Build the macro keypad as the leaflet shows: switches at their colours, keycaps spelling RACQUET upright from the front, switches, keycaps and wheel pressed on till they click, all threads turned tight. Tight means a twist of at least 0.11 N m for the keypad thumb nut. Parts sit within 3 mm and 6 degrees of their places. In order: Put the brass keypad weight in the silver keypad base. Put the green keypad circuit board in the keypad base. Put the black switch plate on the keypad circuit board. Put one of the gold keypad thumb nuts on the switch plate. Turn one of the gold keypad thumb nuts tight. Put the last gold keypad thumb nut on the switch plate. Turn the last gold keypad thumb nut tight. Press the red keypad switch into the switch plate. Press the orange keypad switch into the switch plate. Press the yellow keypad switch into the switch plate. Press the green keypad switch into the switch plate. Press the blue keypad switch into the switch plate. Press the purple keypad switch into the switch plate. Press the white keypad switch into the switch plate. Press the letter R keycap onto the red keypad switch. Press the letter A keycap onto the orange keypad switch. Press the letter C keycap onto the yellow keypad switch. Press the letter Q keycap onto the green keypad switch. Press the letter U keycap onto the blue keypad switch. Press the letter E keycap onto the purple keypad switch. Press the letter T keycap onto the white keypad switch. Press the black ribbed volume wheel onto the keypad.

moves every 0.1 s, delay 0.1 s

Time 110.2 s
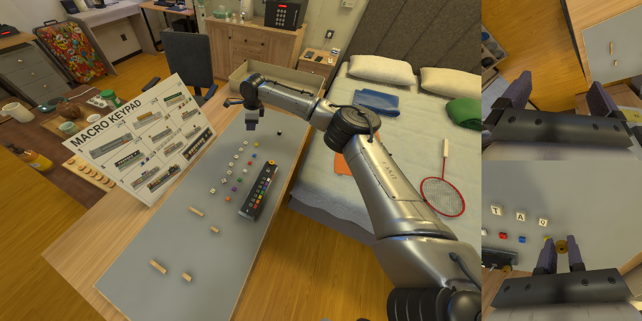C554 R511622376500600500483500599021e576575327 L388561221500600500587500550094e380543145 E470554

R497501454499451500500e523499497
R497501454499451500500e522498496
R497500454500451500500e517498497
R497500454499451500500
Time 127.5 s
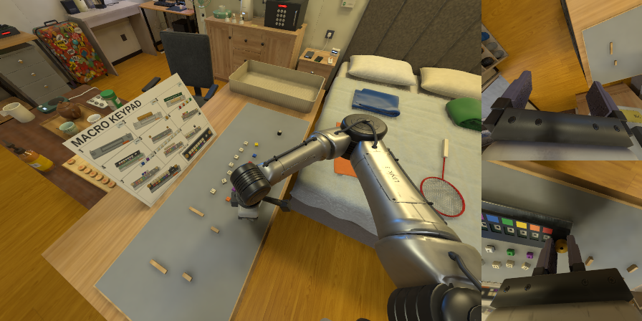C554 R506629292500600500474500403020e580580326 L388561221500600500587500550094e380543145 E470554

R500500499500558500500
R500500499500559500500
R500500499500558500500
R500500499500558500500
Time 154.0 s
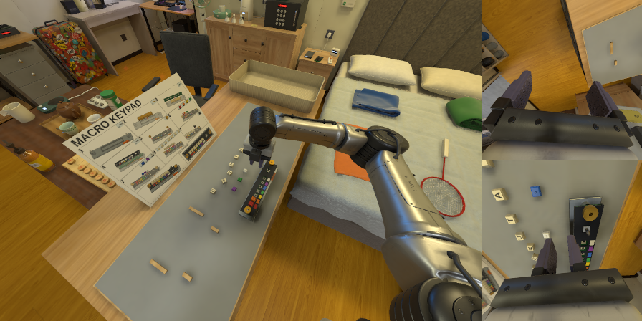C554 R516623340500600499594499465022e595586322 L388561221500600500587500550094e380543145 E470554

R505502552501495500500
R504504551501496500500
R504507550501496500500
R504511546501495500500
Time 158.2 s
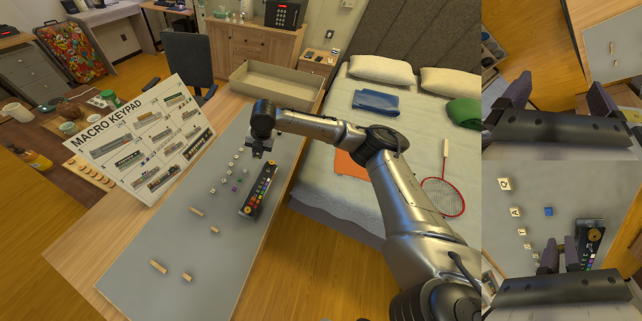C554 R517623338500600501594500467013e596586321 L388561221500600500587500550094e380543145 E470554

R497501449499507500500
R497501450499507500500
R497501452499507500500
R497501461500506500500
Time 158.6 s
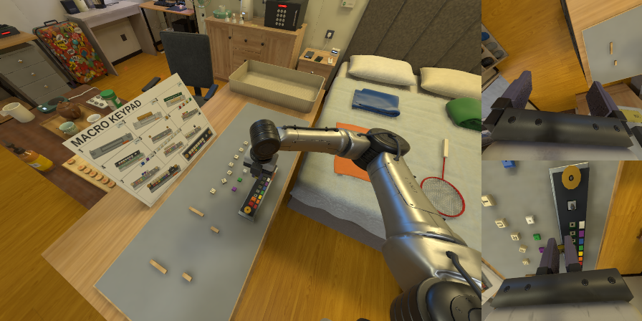C554 R516623317500600500590500457013e596589321 L388561221500600500587500550094e380543145 E470554

R498501470500504500500
R499501483499502500500
R499501494
hold
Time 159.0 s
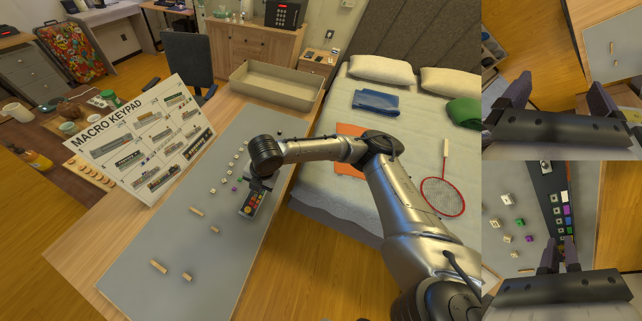C554 R515623308500600500588500453013e595590321 L388561221500600500587500550094e380543145 E470554

hold
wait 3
R500506499
R500512499501500500500e501502499
R500513499
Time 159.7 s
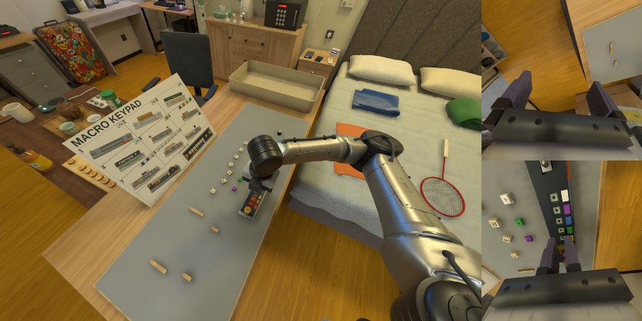C554 R515625308500600500588500453013e595591321 L388561221500600500587500550094e380543145 E470554

R500512500
R500511500
R500508500
R500505500
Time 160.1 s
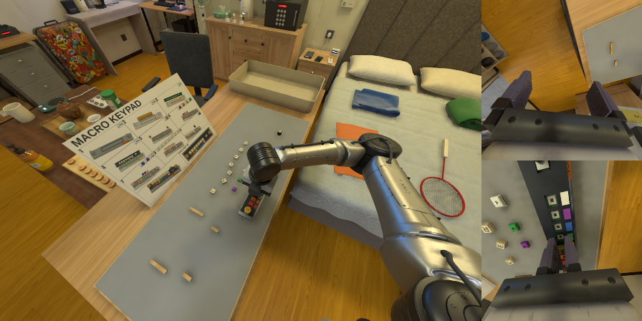C554 R515630308500600501588500453013e595593320 L388561221500600500587500550094e380543145 E470554

hold
hold
R500506500
R500509500
R500509500
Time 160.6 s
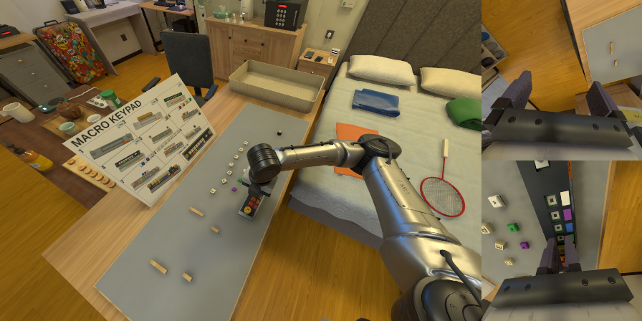C554 R515631308500600500588501453013e595593320 L388561221500600500587500550094e380543145 E470554

hold
hold
R501504500
R501501500500500499510
R501500501500500499509
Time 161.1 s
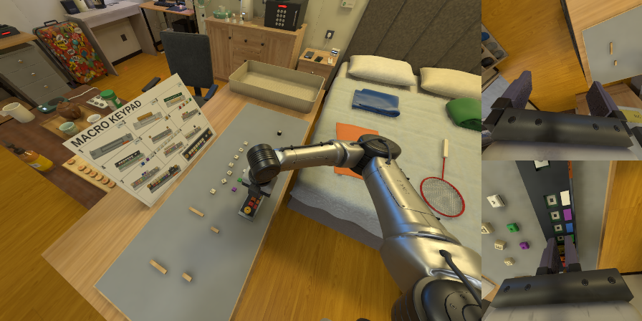C554 R515631308500600500588500453013e595593320 L388561221500600500587500550094e380543145 E470554

hold
hold
hold
hold
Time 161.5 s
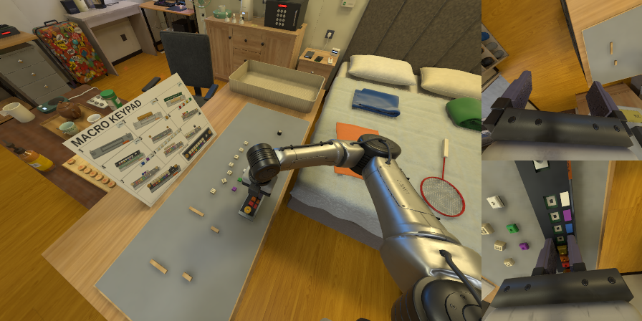C554 R515631308500600500588500453022e595593320 L388561221500600500587500550094e380543145 E470554

hold
hold
hold
R499489500
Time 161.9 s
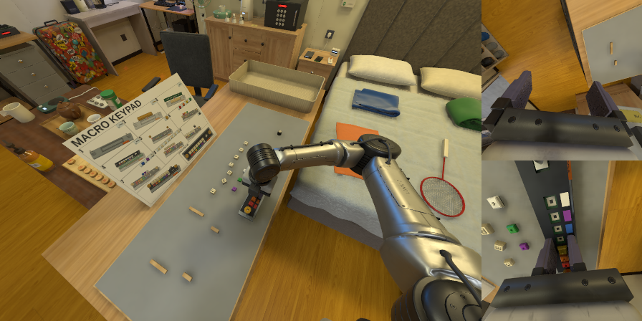C554 R515631308500600500588500453022e595593320 L388561221500600500587500550094e380543145 E470554

R498480500500497500500
R497480503500488500500
R494486507500478500500
R488492513500467500500
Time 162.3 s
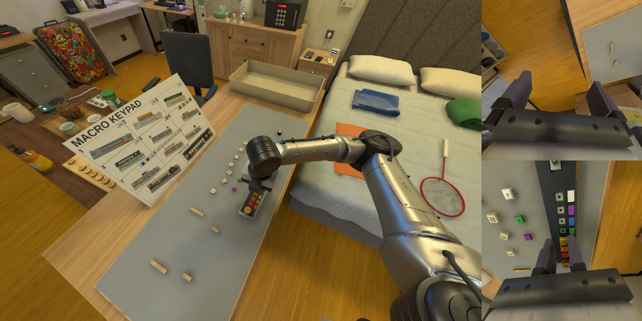C554 R513623310500600500595500470022e593589321 L388561221500600500587500550094e380543145 E470554

R482497518500459500500
R479501521500454500500
R478504522500453500500e481496505
R479505522500453500500e481495505
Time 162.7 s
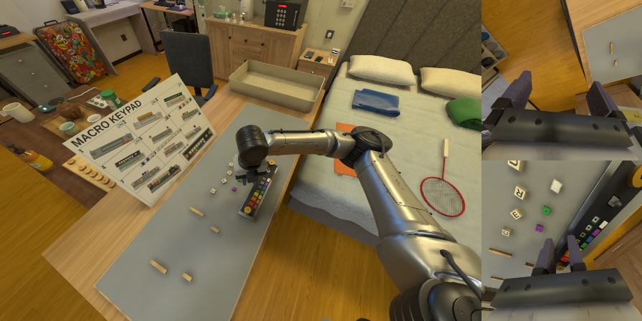C554 R505623318500600500593500536022e585588324 L388561221500600500587500550094e380543145 E470554

R480506521500454500500e482498504
R484510516500458500500e486502502
R489514511500465500500e491503501
R495516505500477500500e496504500
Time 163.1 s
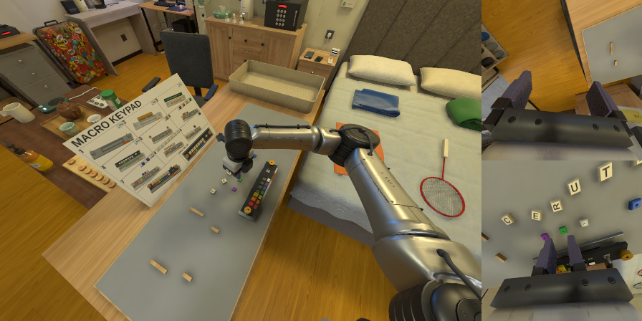C554 R498627326500600499555500584022e579588325 L388561221500600500587500550094e380543145 E470554

R498514502501487501500
R500509501501494501500
R500505500
hold
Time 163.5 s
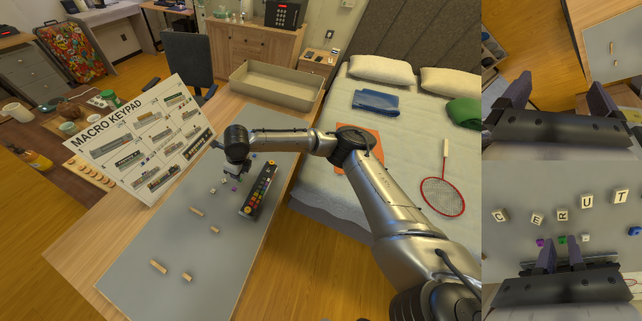C554 R497631326500600500544500590022e579589325 L388561221500600500587500550094e380543145 E470554

hold
hold
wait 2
R500506499500502500500
R500512499500503500500
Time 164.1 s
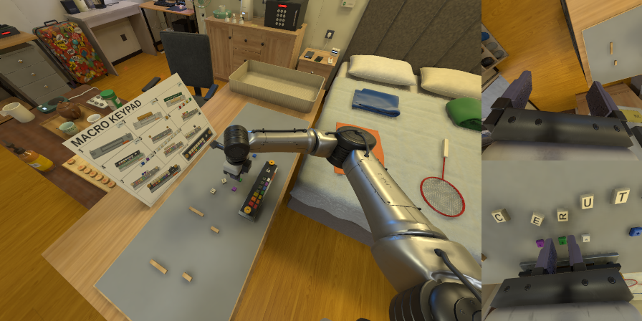C554 R497633326500600500545500589022e579590324 L388561221500600500587500550094e380543145 E470554

R500514499
R500513499
R500509500
R500504500
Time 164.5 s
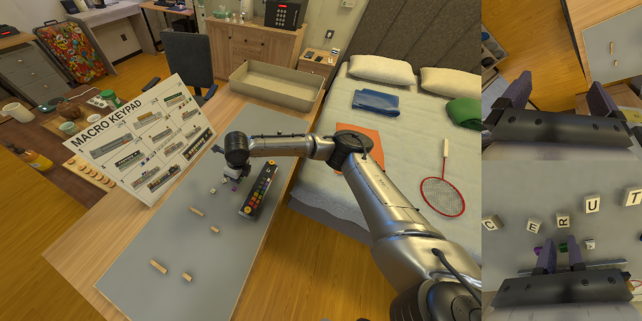C554 R497638326500600500546500589022e579593324 L388561221500600500587500550094e380543145 E470554

hold
hold
R500500500500500500478
hold
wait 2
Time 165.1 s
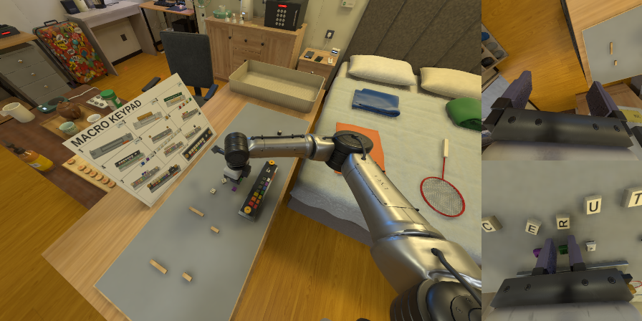C554 R497638326500600500546500589019e579593324 L388561221500600500587500550094e380543145 E470554

hold
hold
hold
hold
R500488500
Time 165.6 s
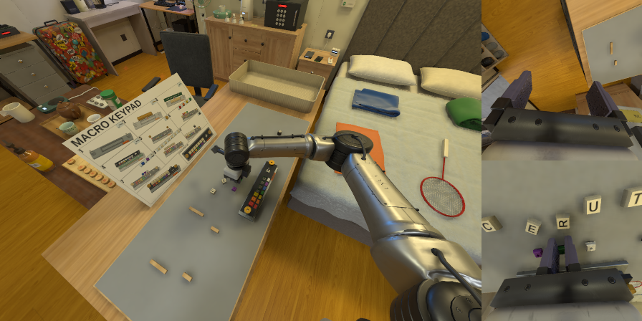C554 R497638326500600500546500589013e579593324 L388561221500600500587500550094e380543145 E470554

R500477500500502500500
R500477501500509500500
R501481500499517499500
R505481497499528499500
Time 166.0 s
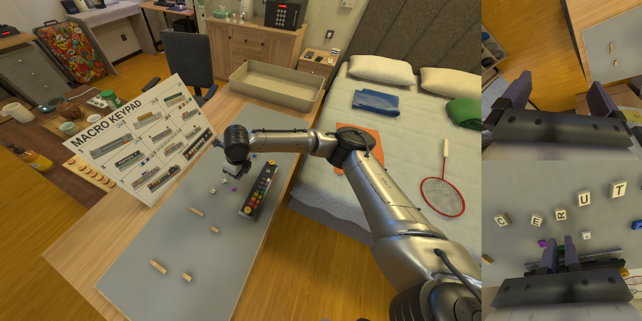C554 R497629326500600500558500581013e579589325 L388561221500600500587500550094e380543145 E470554

R509481493500538500500
R516487489501543500500e515494499
R522494486500545500500
R524498484500546500500
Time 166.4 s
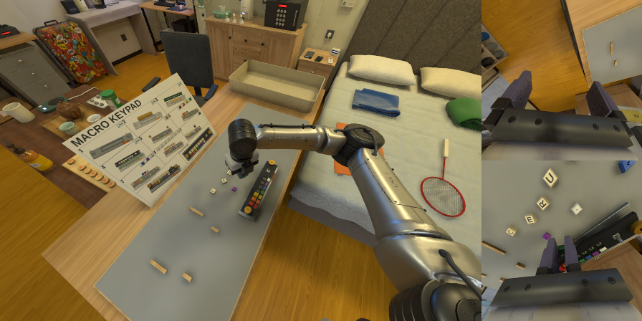C554 R504623321500600501595500532013e585587324 L388561221500600500587500550094e380543145 E470554

R524500484500547500500
R523501485500544500500
R520501487500538500500
R516501490499527500500
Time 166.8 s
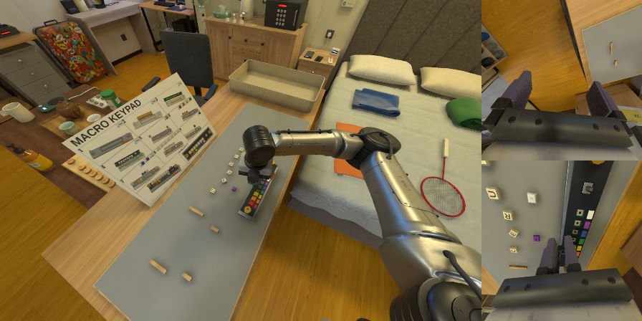C554 R514623315500600501595500467013e594589321 L388561221500600500587500550094e380543145 E470554

R511500493499517500500
R506500496500508500500
R503500498
hold
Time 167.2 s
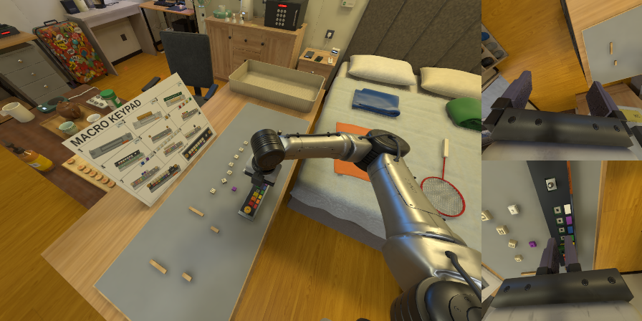C554 R517623313500600500588500453013e598589320 L388561221500600500587500550094e380543145 E470554

hold
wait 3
R500506500
R500512500
R500514499500501500500
